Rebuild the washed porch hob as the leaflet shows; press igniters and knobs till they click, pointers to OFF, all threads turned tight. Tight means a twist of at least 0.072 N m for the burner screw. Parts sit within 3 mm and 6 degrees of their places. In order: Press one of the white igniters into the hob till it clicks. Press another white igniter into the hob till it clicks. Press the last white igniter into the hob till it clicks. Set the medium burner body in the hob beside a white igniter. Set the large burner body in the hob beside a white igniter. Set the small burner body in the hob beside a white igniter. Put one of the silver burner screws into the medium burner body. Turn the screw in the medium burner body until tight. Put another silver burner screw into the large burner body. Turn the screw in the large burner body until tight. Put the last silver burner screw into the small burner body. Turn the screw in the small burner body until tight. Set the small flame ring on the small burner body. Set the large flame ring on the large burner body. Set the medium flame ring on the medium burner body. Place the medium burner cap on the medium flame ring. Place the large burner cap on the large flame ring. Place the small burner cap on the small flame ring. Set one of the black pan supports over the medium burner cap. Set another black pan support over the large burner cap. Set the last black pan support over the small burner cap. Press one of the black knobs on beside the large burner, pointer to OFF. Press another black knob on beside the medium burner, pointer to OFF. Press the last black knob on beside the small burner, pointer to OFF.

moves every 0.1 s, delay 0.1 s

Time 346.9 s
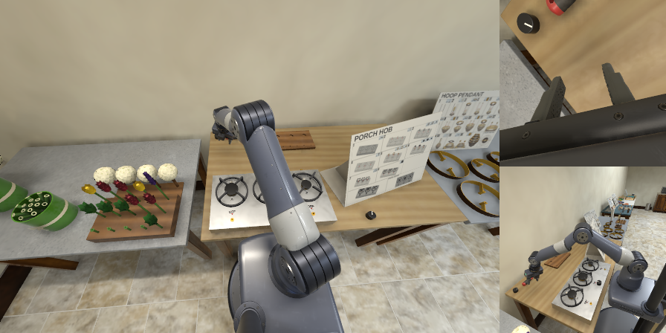C553 R459669417490595529594519472051e497570335

B500507501
hold
hold
hold
hold
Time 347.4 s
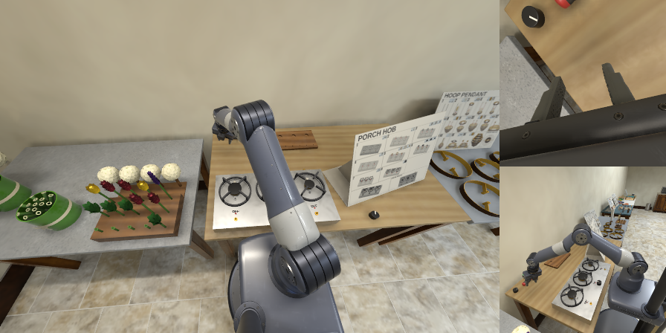C553 R458669417490595529594519472051e496571335

R497501507502497500500
R494504518504493499500
R489505531508487497500
R484504541513481496500
R480504547516477494500
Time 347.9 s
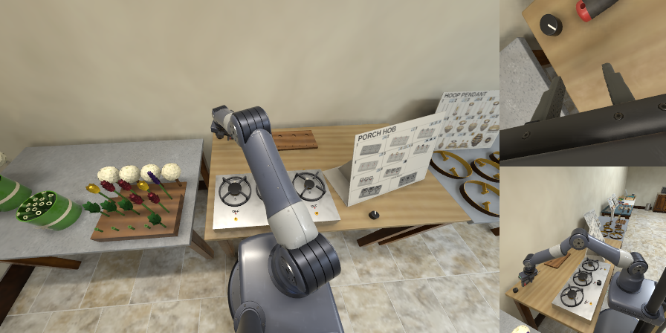C553 R453671430487592538598517492051e494581339

R479506550517476492500
R483513541515479493500
R489519528513483494500
R495519515510488496500
R498516506507493497500
